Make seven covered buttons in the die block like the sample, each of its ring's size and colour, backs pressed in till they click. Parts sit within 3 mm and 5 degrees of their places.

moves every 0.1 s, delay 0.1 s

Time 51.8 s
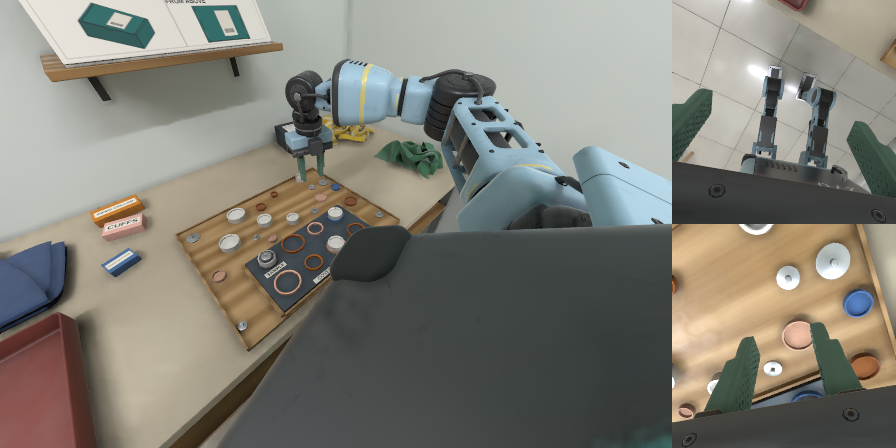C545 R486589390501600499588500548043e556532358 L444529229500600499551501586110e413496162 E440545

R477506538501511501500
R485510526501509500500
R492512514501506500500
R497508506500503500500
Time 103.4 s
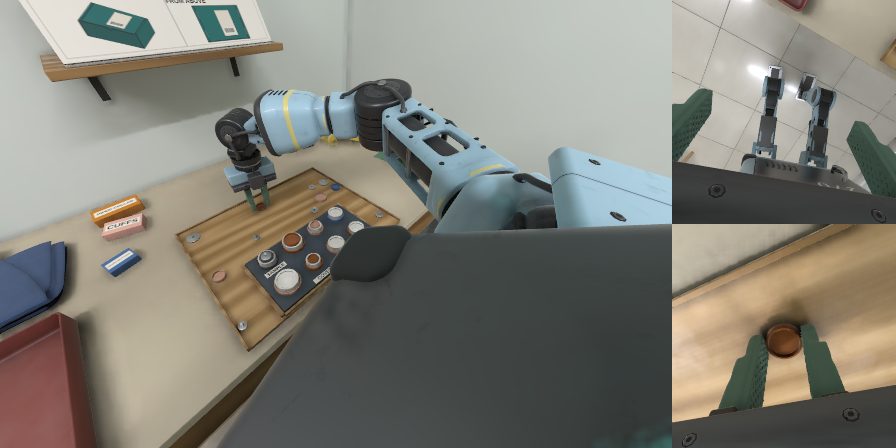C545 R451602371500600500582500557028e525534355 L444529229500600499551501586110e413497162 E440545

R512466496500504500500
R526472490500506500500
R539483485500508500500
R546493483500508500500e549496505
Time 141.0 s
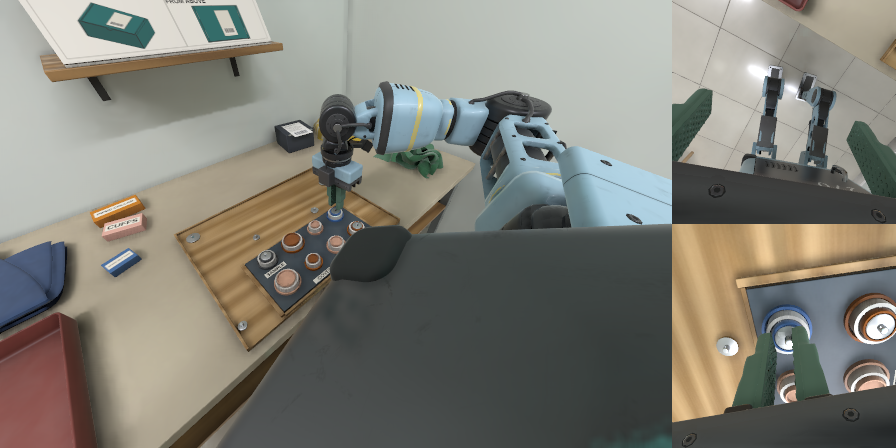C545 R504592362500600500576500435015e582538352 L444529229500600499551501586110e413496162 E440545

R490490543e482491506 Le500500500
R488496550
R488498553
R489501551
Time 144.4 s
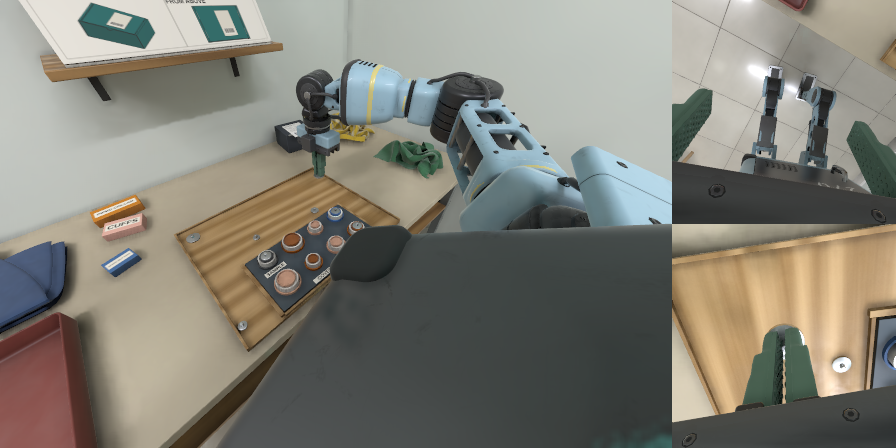C545 R492589390500600501576501435005e563533358 L444529229500600499551501586110e413497162 E440545

R489501450
R489500451e497497500
R488500451e494494500
R488501451499500500500
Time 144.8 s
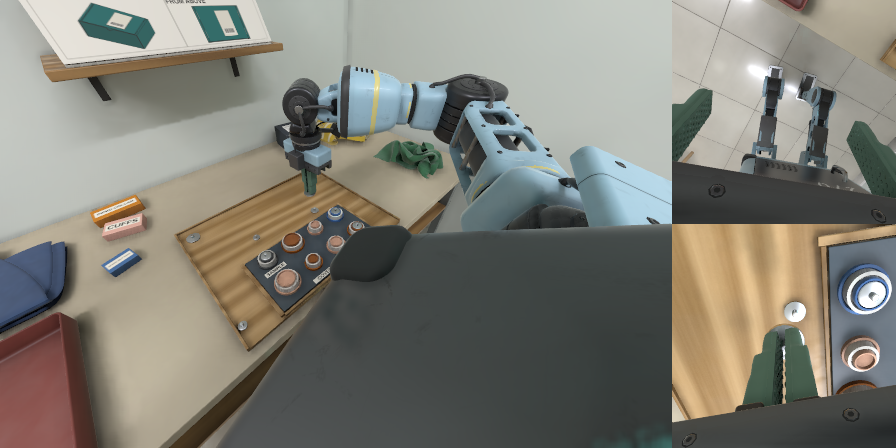C545 R487589368500600501576501435005e564533357 L444529229500600499551501586110e413497162 E440545

R489501451
R489501453
R490503457
R492505467
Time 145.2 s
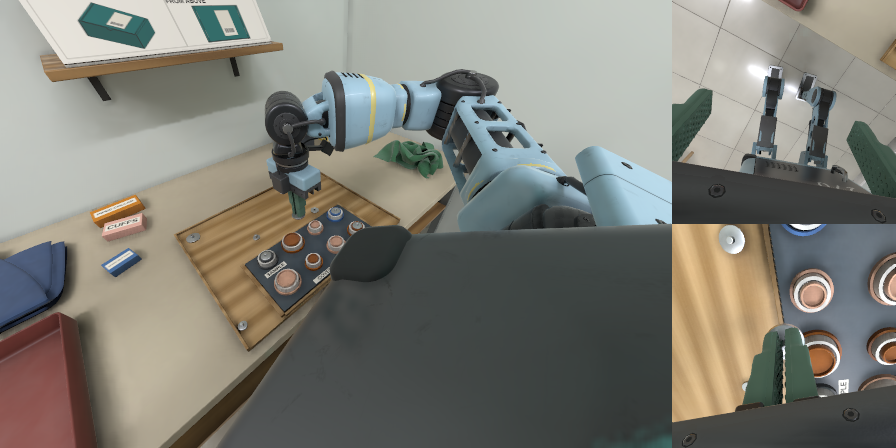C545 R482589346500600500576501435005e558531358 L444529229500600499551501586110e413496162 E440545

R495506480
R498506490
hold
hold
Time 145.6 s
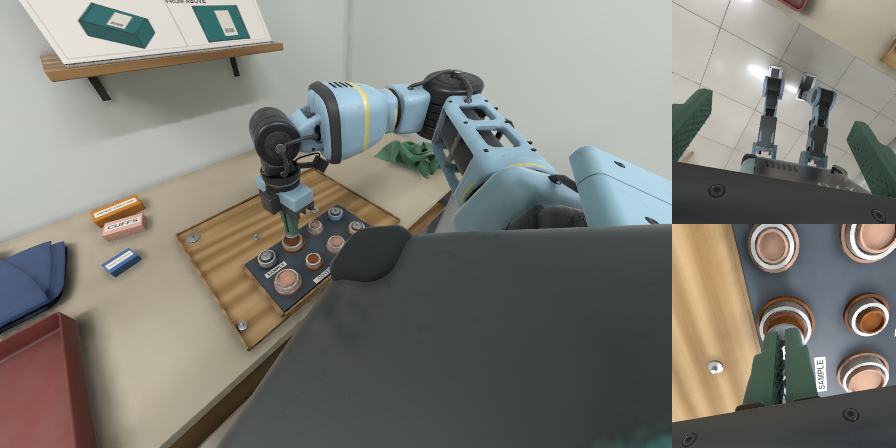C545 R479591336500600500576500435005e553531358 L444529229500600499551501586110e413496162 E440545

hold
hold
R499504501
R499508501e496498499
R499508500
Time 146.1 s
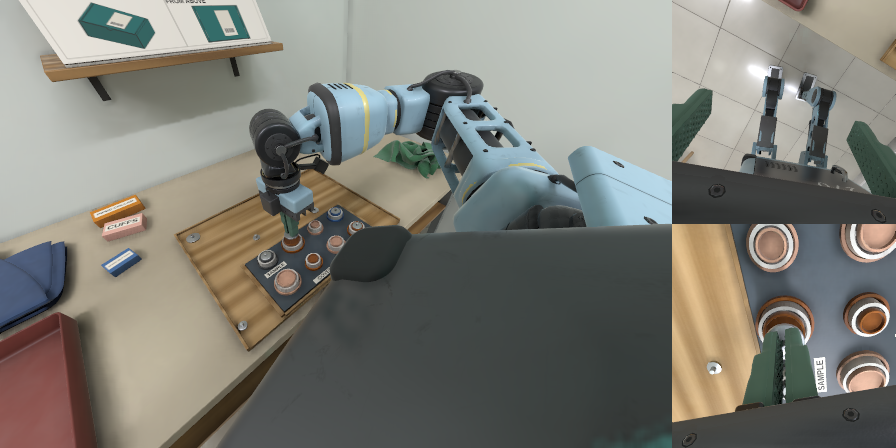C545 R479592336500600500576500435005e553531358 L444529229500600499551501586110e413496162 E440545

R499507500500500500500
R500506500
R500504500
R500506500
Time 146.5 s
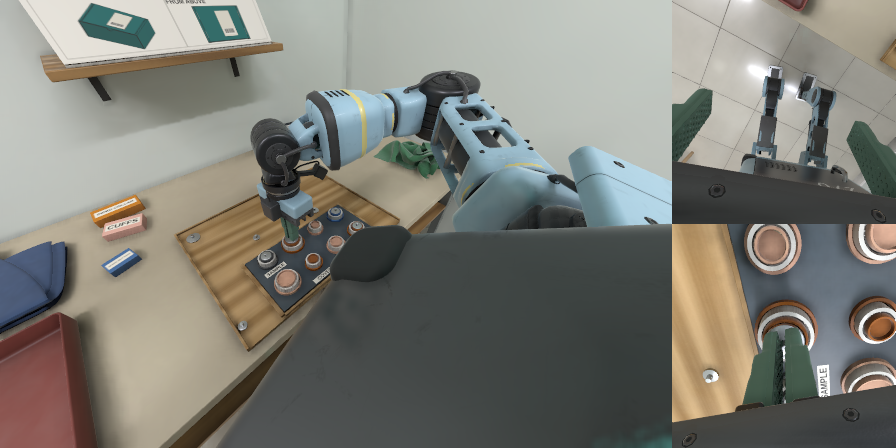C545 R479595336500600500576500435005e553531358 L444529229500600499551501586110e413497162 E440545

R500510500
R500514500
R500517500
R501518500
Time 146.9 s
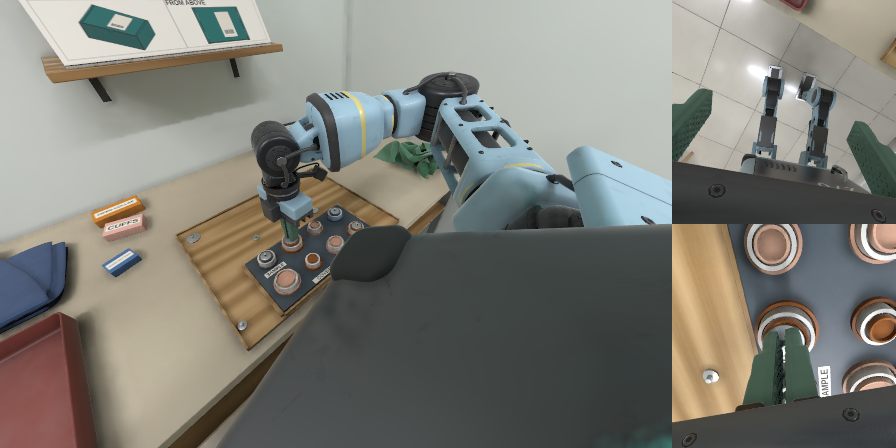C545 R478596336499600501576501435005e552532359 L444529229500600499551501586110e413497162 E440545

R500516500
R500511500
R500506500
R500500500
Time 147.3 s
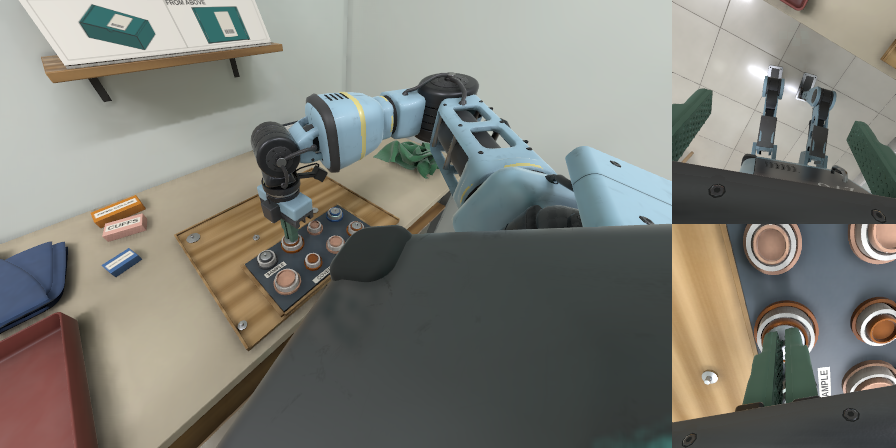C545 R479596336500600500576501435005e552532359 L444529229500600499551501586110e413497162 E440545

R500495500
R500493500
R500494500
R500497500
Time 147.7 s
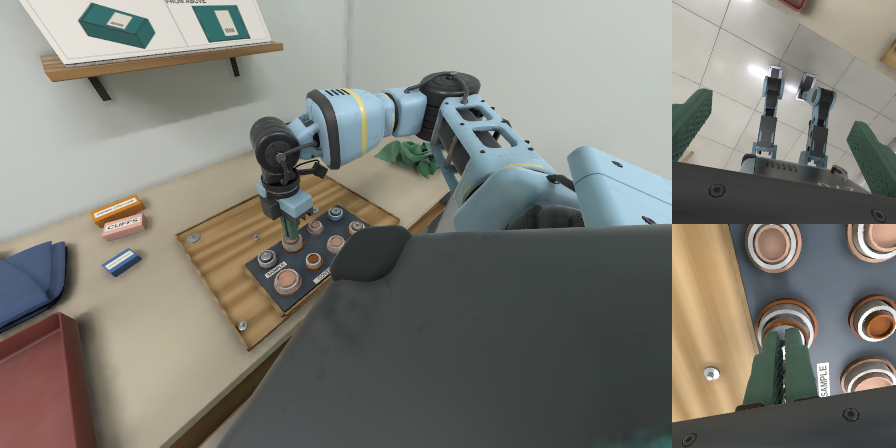C545 R479594336500600500576500435005e553532358 L444529229500600499551501586110e413496162 E440545

hold
hold
R500503500
R500506500
R500506500
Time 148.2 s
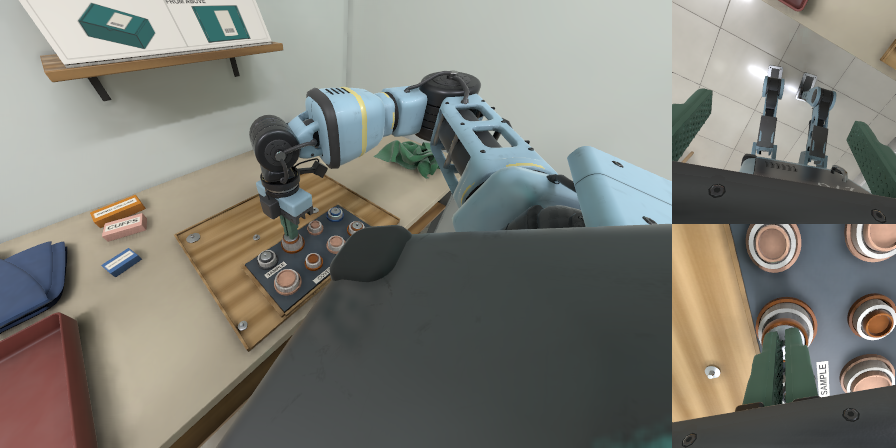C545 R479594336500600500576500435005e553532358 L444529229500600499551501586110e413496162 E440545

R500504500
R500502500
R500501500500500500510
hold
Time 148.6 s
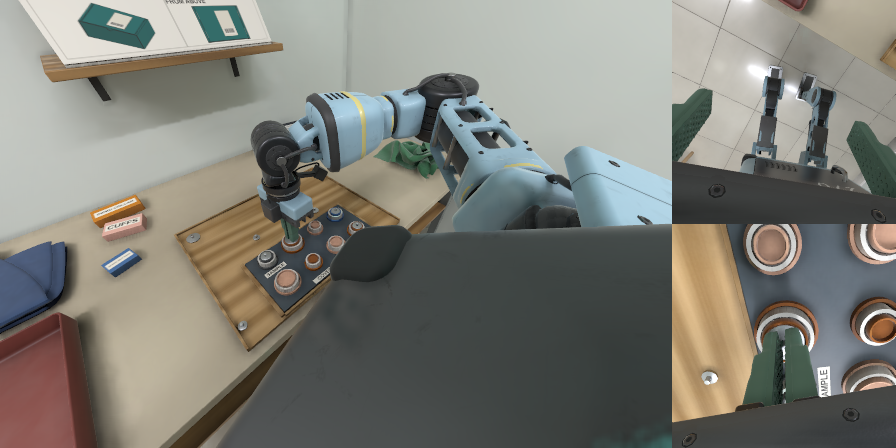C545 R479596336500600500576500435005e552532358 L444529229500600499551501586110e413497162 E440545

hold
hold
R500500500
R500494500
R498488500
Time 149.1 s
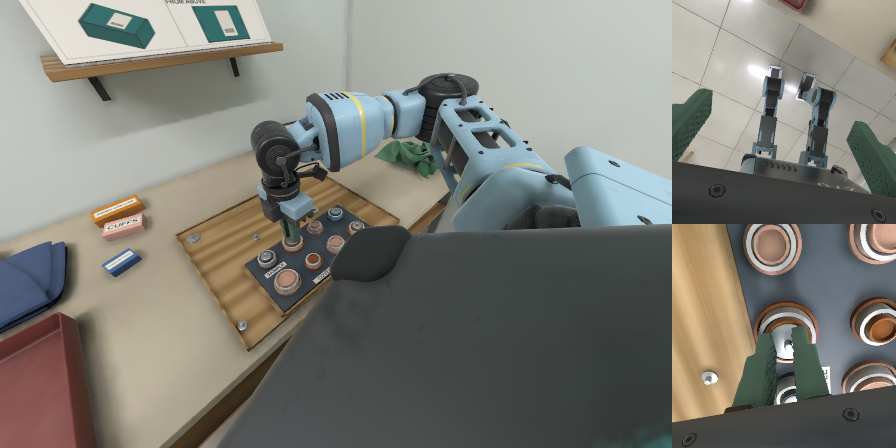C545 R479596336500600500576500435015e552532358 L444529229500600499551501586110e413497162 E440545

R485484502
R470485503e473489499
R458490504e461490497
R451496505e454492494
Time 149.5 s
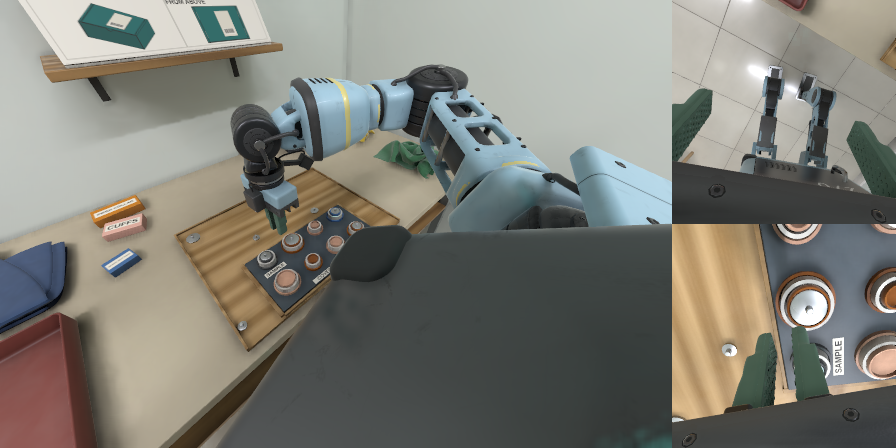C545 R470589337500600500576500435015e546529358 L444529229500600499551501586110e413497162 E440545

R449500506
R449500506
R449500506
R449500506
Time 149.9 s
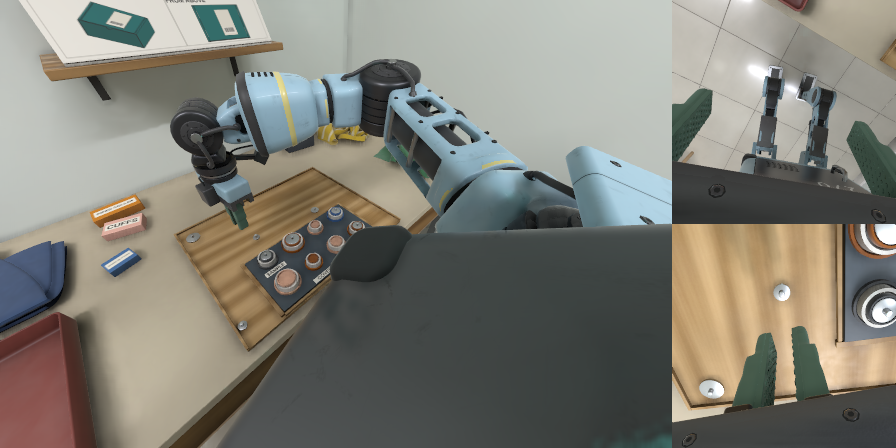C545 R447589339500600500576500435015e526527354 L444529229500600499551501586110e414496162 E440545

R449500506
R450501505
R454503505500500501500
R459507505
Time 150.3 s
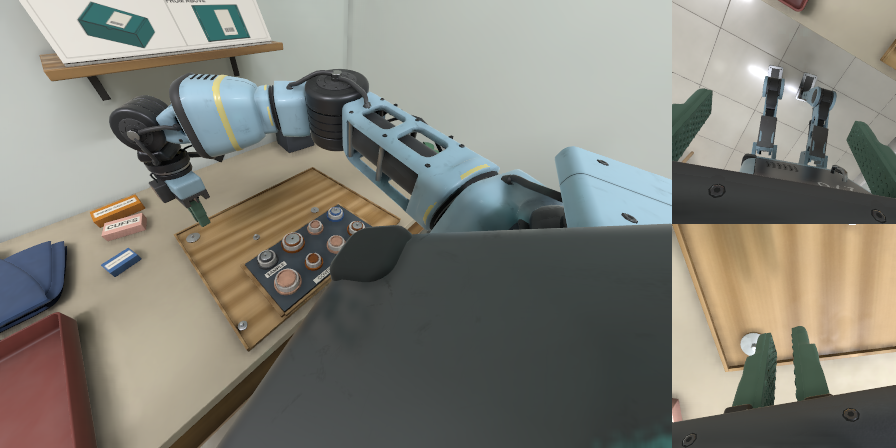C545 R425589342500600500576499435015e505529345 L444529229500600499551501586110e414496162 E440545

R473510504
R488511502
R496507502
hold
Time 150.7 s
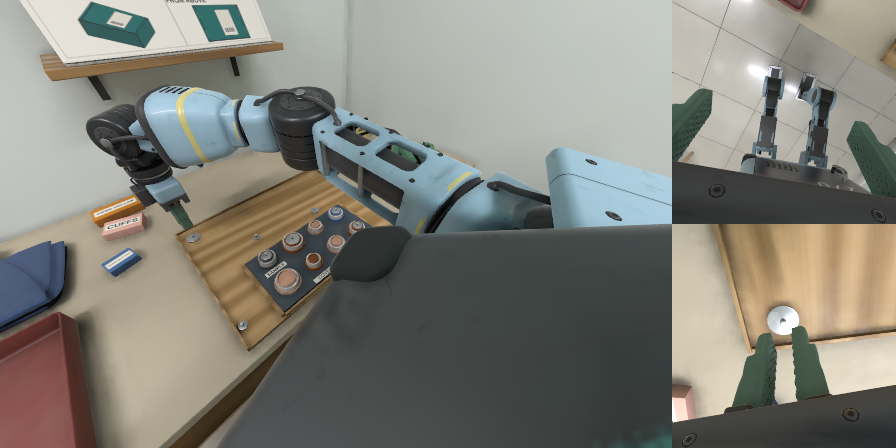C545 R415593343500600500576500435015e493532336 L444529229500600499551501586110e414496162 E440545

hold
hold
R501506501
R501512501
R500519500
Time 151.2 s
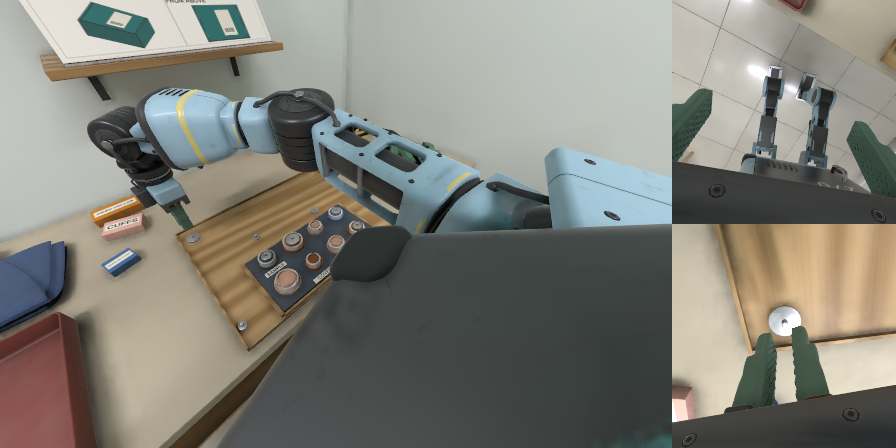C545 R415594343500600500576500435015e492533336 L444529229500600499551501586110e413496162 E440545

R499521500e497507498
R500518500
R500510500
hold
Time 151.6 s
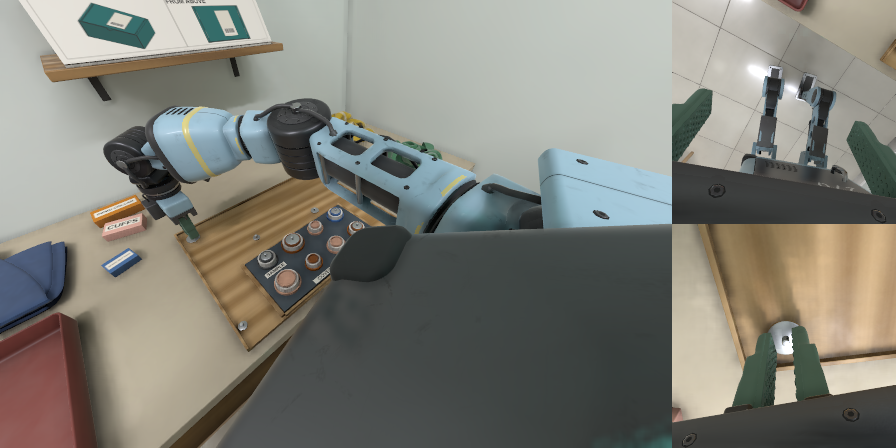C545 R415602343500600500576500435015e492537336 L444529229500600499551501586110e413497162 E440545

R500501500
R500500500500500500485
hold
hold
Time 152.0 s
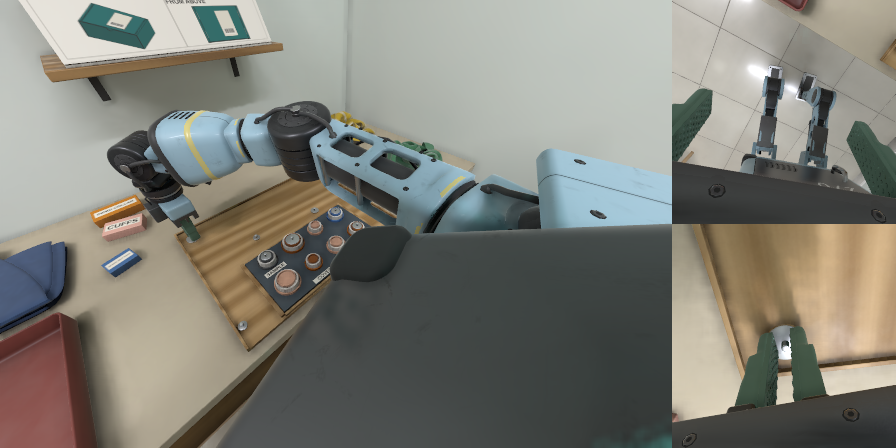C545 R415603343500600500576500435006e492537336 L444529229500600499551501586110e413497162 E440545

hold
R500499500
R500494500
R501486499
R505473497
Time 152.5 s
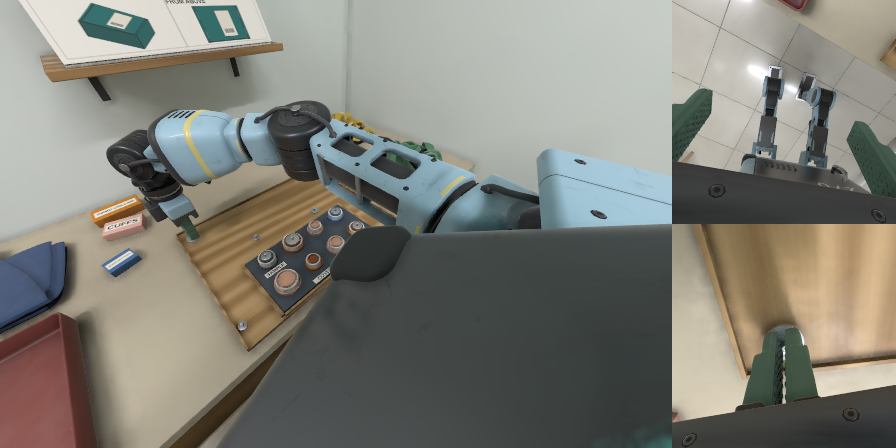C545 R415602343500600500576500435005e492537336 L444529229500600499551501586110e413497162 E440545

R511465494
R525472488
R537484482
R544493478
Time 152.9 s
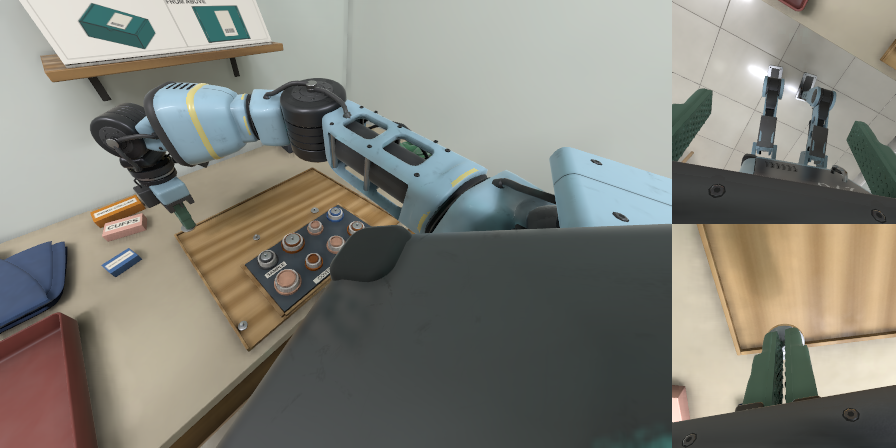C545 R421590340499600500576501435005e499530341 L444529229500600499551501586110e413497162 E440545

R546498476
R547501476e536493517
R547501476
R547501476
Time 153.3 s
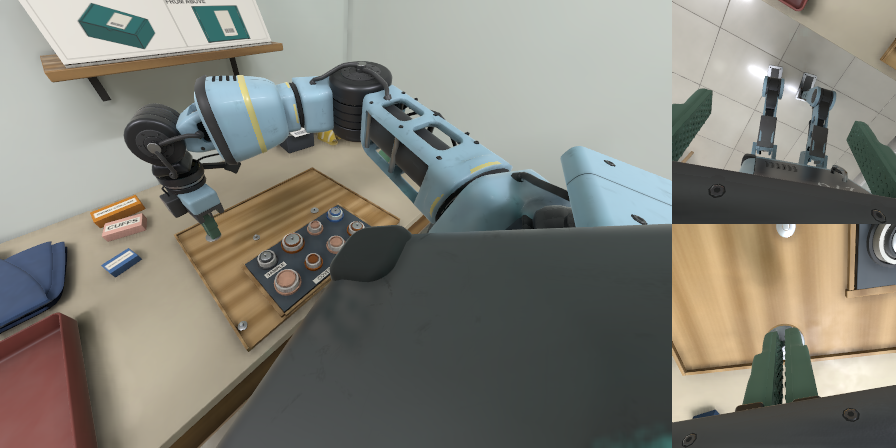C545 R441588330499600500576501435005e516526351 L444529229500600499551501586110e413497162 E440545

R548501476500500499500
R547501476
R547502476e528498506
R545503477
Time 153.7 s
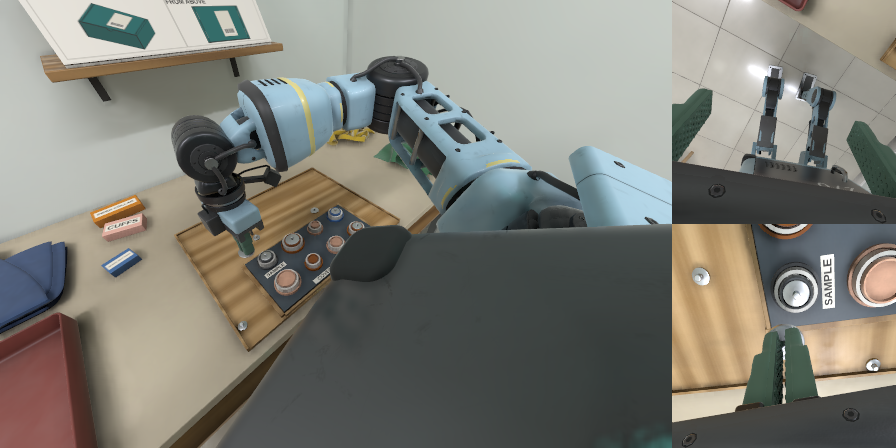C545 R461589319499600501576501435005e530526356 L444529229500600499551501586110e413497162 E440545

R540504480
R528506486
R515508492
R506506496
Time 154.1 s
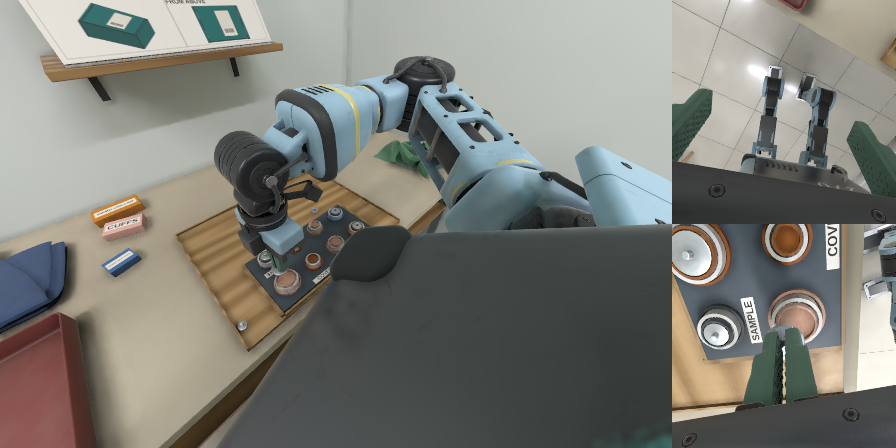C545 R478590311499600500576501435005e540527357 L444529229500600499551501586110e413497162 E440545

hold
hold
R500504500
R500507500
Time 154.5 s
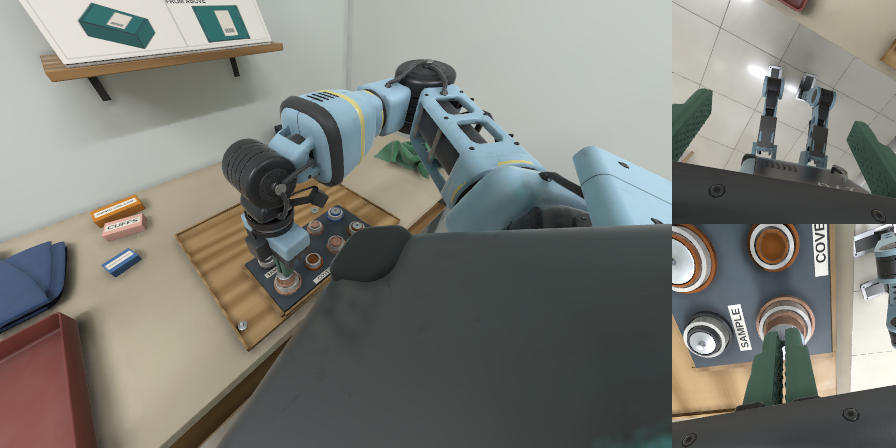C545 R480591310500600500576500435005e540527358 L444529229500600499551501586110e413496162 E440545

R500508500
R500508500
R500506500
R500504500
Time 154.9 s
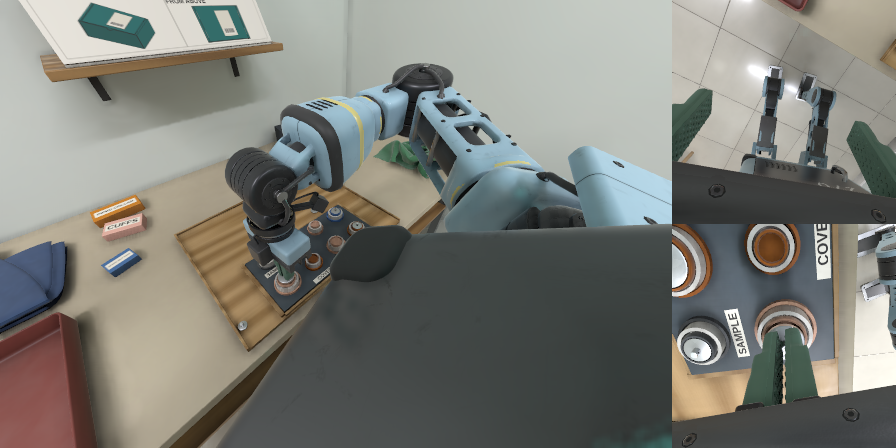C545 R480595310500600500576500435005e540529358 L444529229500600499551501586110e413496162 E440545

R500506500
R500510500
R500514500
R500517500
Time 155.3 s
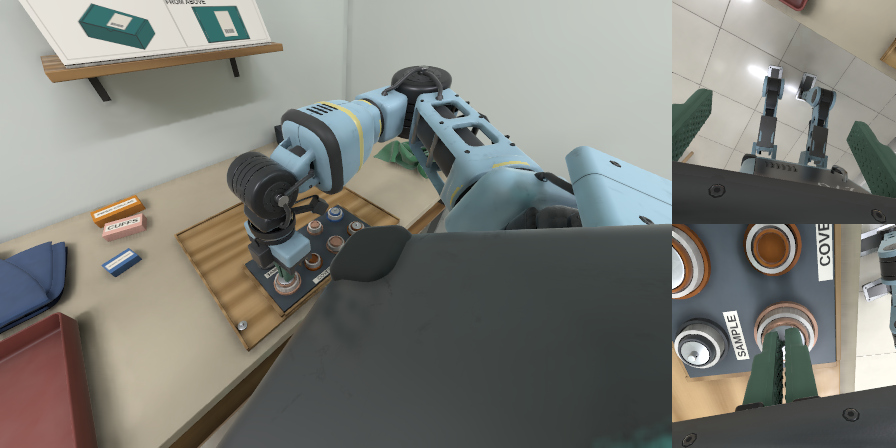C545 R479596310499600500576501435005e540530358 L444529229500600499551501586110e413497162 E440545

R500517500
R500516500
R500512500e498501500
R500506500 Le499502501
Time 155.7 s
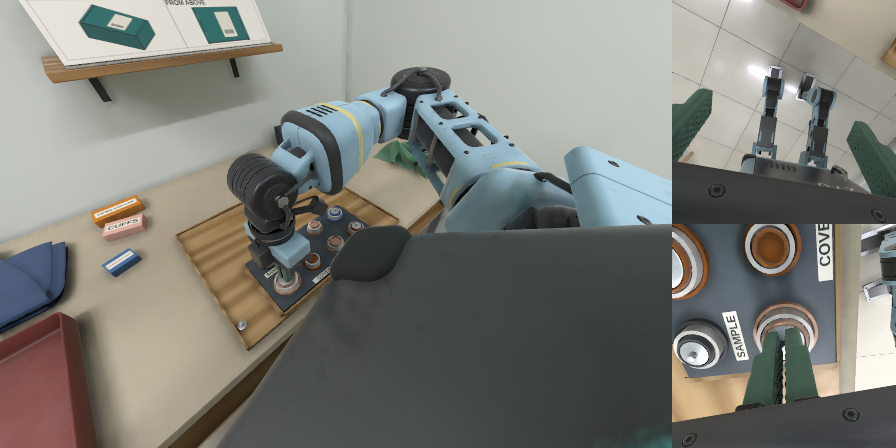C545 R479596310499600500576501435005e539530358 L444530229500600499551501586110e413497162 E440545

R500501500
R500496500
R500493500
R500493500
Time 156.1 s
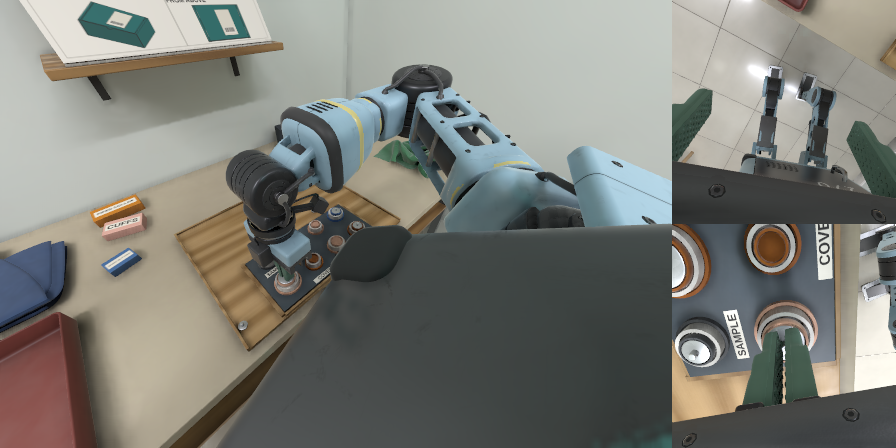C545 R480595310500600500576500435005e540529358 L444529229500600499551501586110e413497162 E441545

hold
hold
hold
R500503500
R500506500e499500500
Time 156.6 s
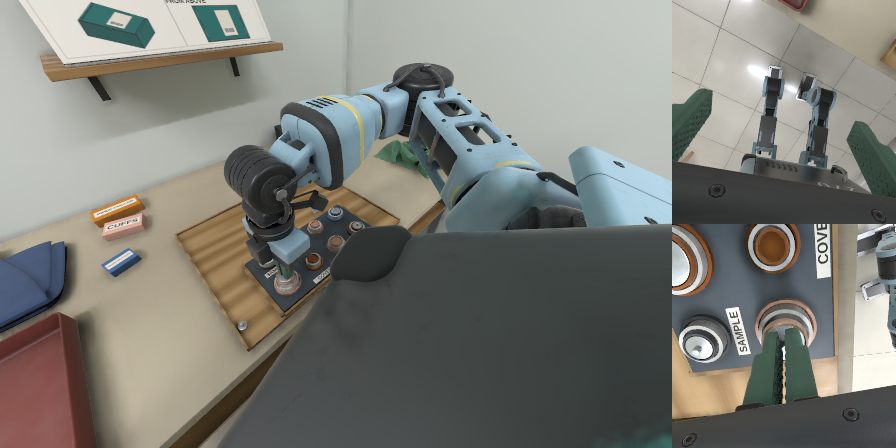C545 R480593310500600500576500435005e540529358 L444529229500600499551501586110e413497162 E440545

R500507500e499500500
R500505500e498500499
hold
R500501500500500500510
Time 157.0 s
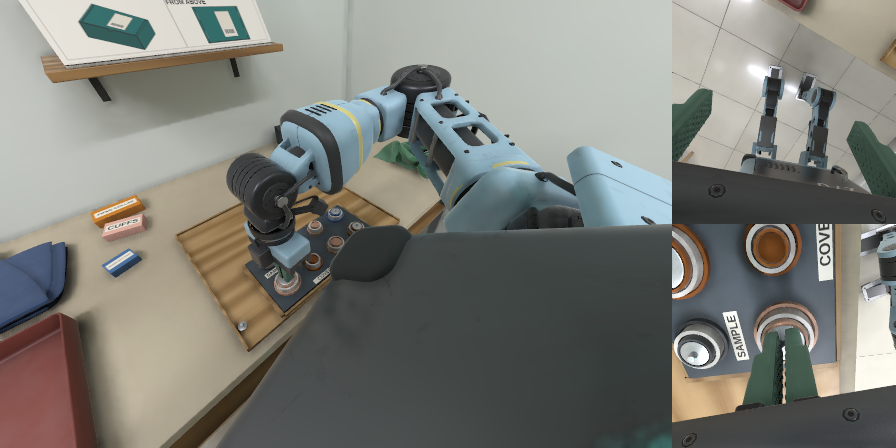C545 R480596310500600500576500435005e540529358 L444530229500600499551501586110e413497162 E440545

hold
hold
hold
R501500500
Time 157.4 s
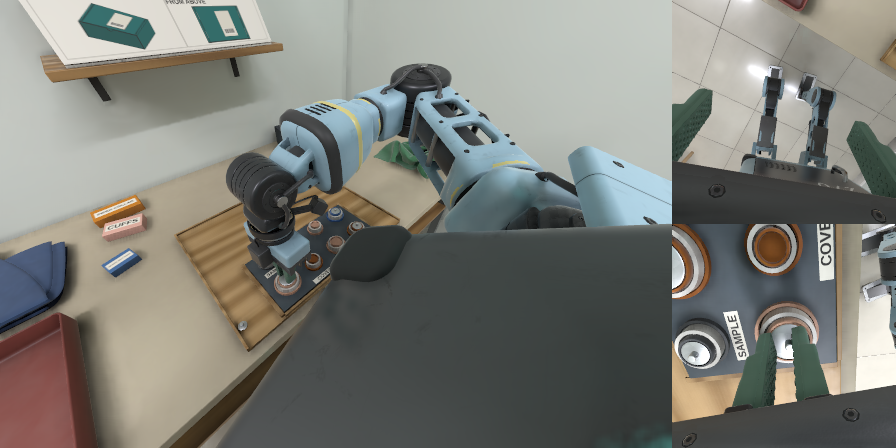C545 R479596310500600500576500435015e539529358 L444529229500600499551501586110e413497162 E440545

R501495500
R499489498
R492484490
R483483481
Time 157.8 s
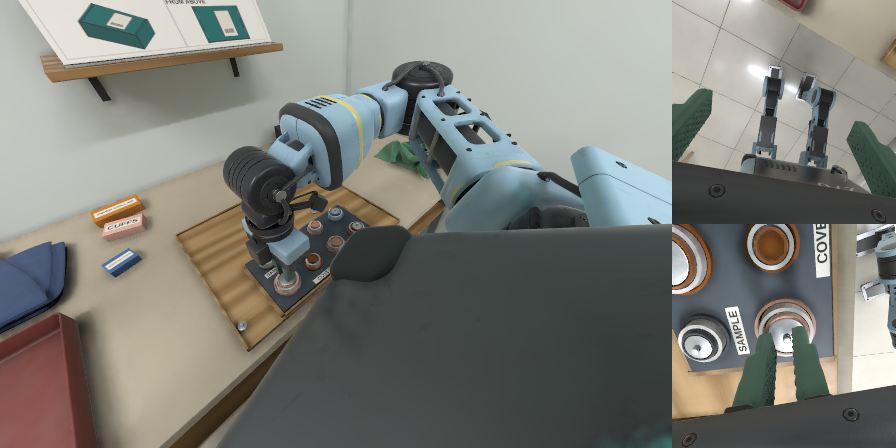C545 R479593309500600500576500435015e539528357 L444529229500600499551501586110e413497162 E440545

R475489472
R471497467e452491485
R472503467e454493483
R476506472e462497484
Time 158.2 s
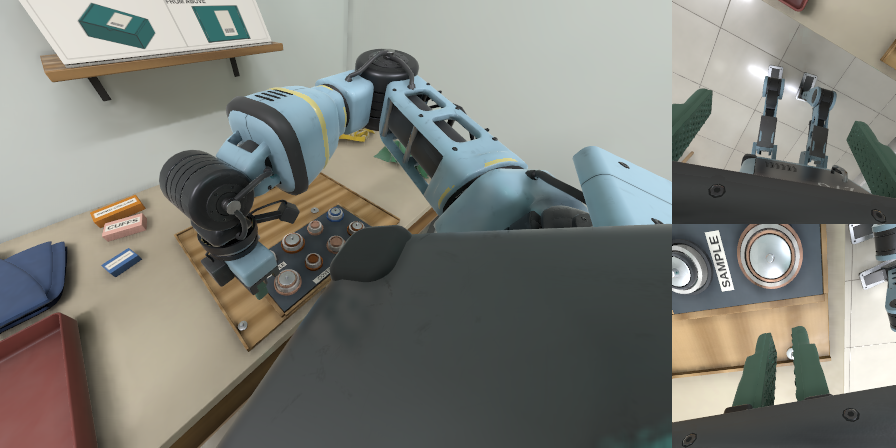C545 R468589297500600500576500435015e523523353 L444529229500600499551501586110e413497162 E440545

R485509482
R493510492
R498507498
hold
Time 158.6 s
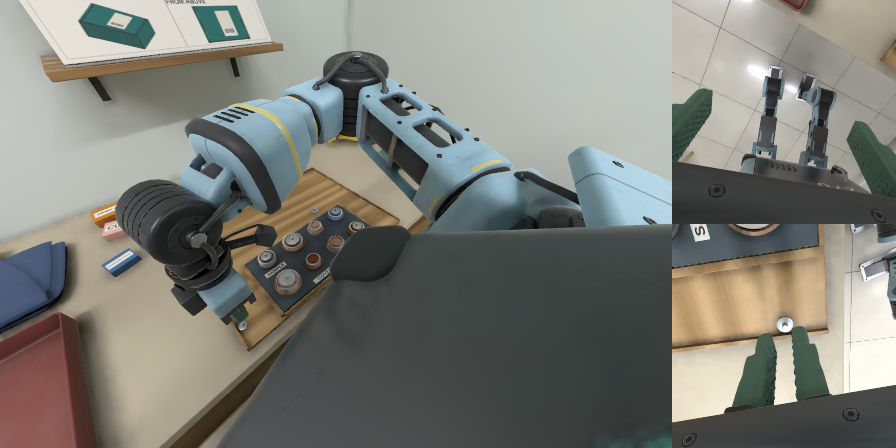C545 R462593290500600500576500435015e511524348 L444529229500600499551501586110e413497162 E440545

hold
hold
R500506500
R500512500
R500518500
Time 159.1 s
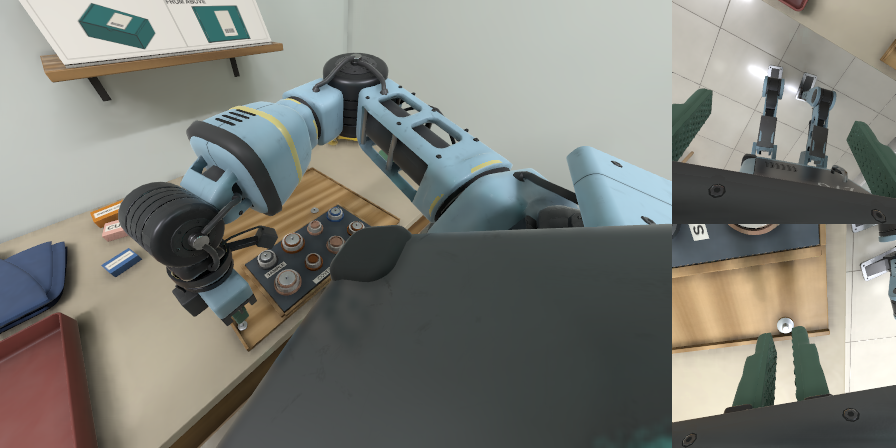C545 R462594290500600500576500435015e511525348 L444529229500600499551501586110e413497162 E440545

R499521500
R500517500
R500510500
R500505500
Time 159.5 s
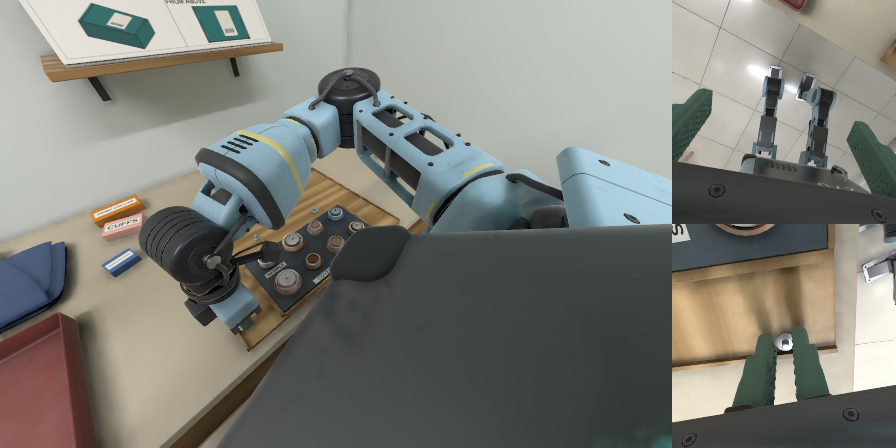C545 R462602290500600500576500435015e510529348 L444529229500600499551501586110e413497162 E440545

hold
hold
R500500500500500500485
hold
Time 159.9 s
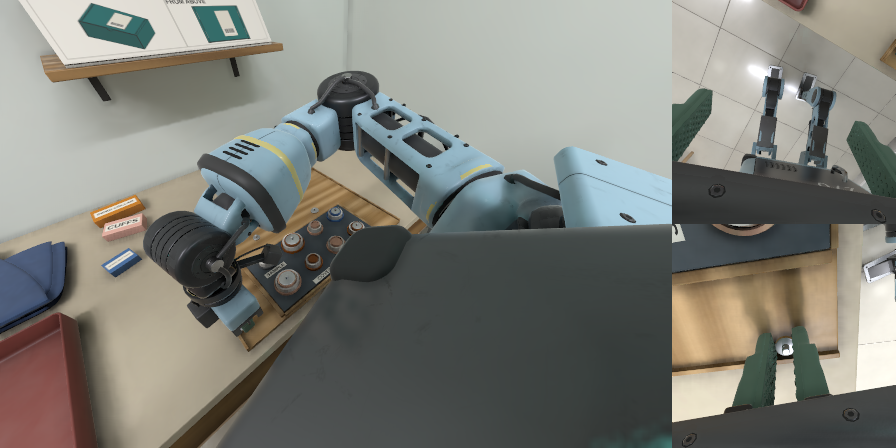C545 R462603290500600500576500435014e510530348 L444529229500600499551501586110e413497162 E440545

hold
hold
R500499500
R500494500
R501487500
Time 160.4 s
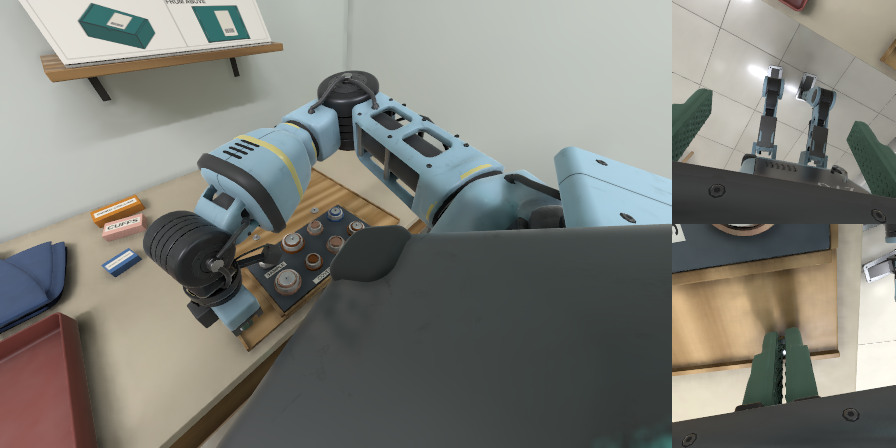C545 R462603290500600500576500435005e510530348 L444529229500600499551501586110e413497162 E440545

R503476503
R507469508e515481504
R517473518
R527482528
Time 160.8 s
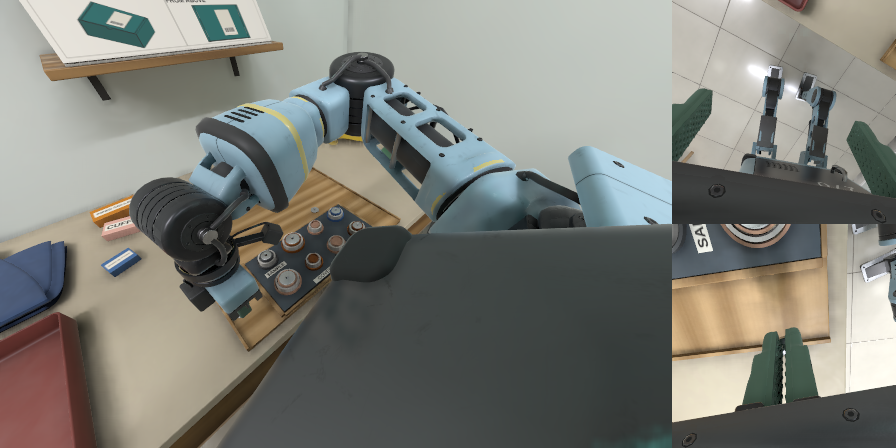C545 R465591292499600500576501435005e514524349 L444529229500600499551501586110e413497162 E440545

R532492534
R533499536
R533501536e555507511
R533501535e555507506
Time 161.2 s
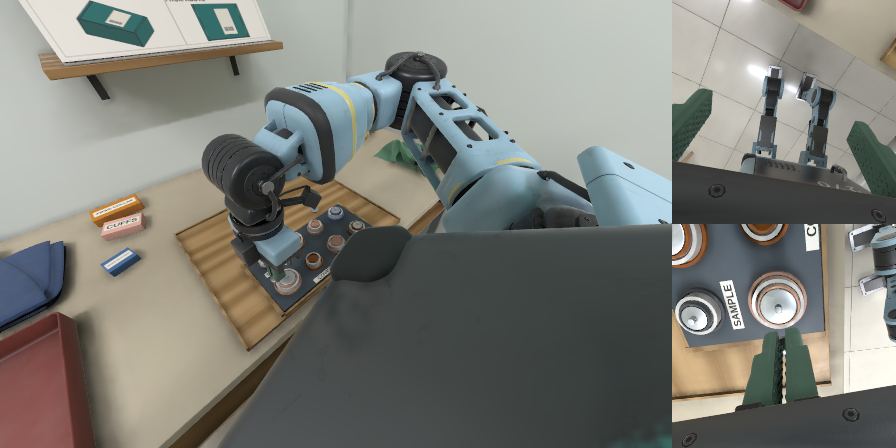C545 R479588307499600500576500435005e535525356 L444529229500600499551501586110e413497162 E440545

R531502533e553510503
R527504529
R518506520
R510507510
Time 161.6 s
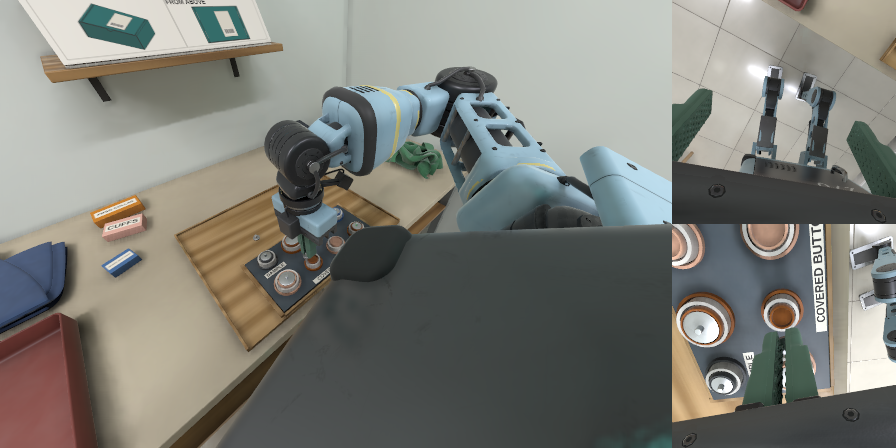C545 R491590321500600500576500435005e558530358 L444529229500600499551501586110e413497162 E440545

R503504504
hold
hold
hold
R500504500
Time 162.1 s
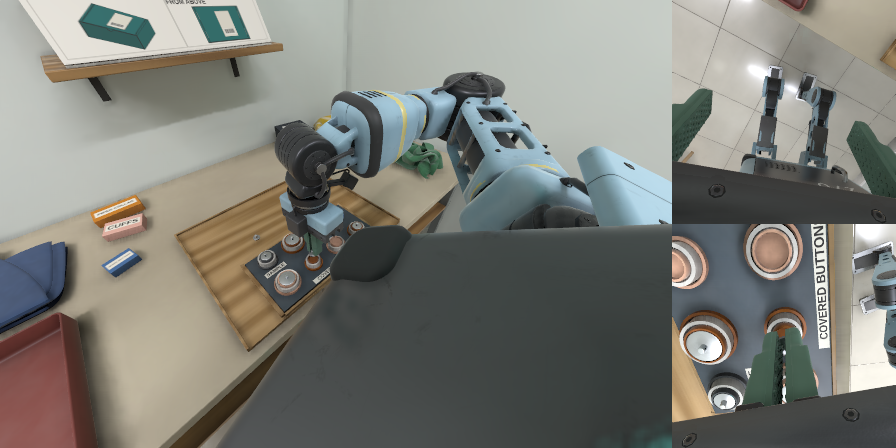C545 R493591323500600500576500435005e562532358 L444529229500600499551501586110e413497162 E440545

R499508500
R499508500
R500507500
R500506500
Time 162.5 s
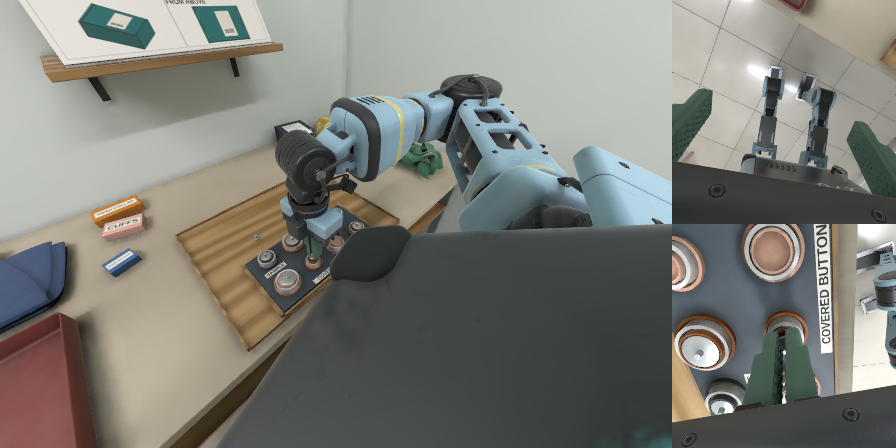C545 R493594323500600500576500435005e562532358 L444529229500600499551501586110e413497162 E440545

R500504500
R500506500
R500510500
R500514500
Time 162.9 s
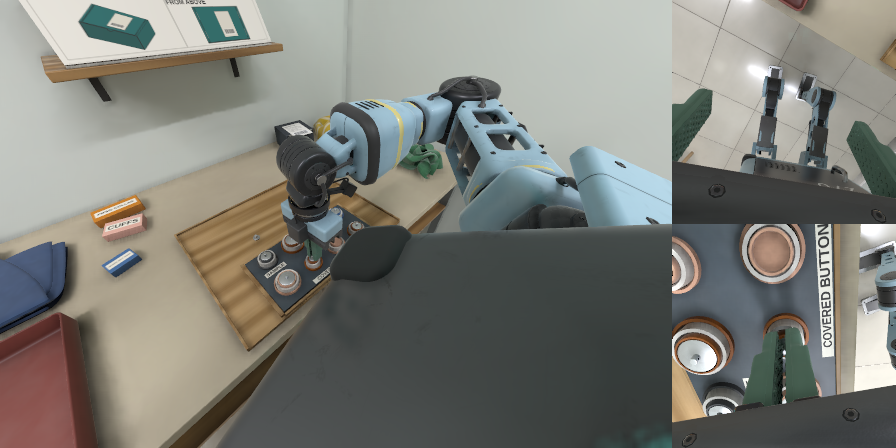C545 R493596323500600500576500435005e561533358 L444529229500600499551501586110e413497162 E440545

R500516500
R500516500
hold
R501511500
R501505500
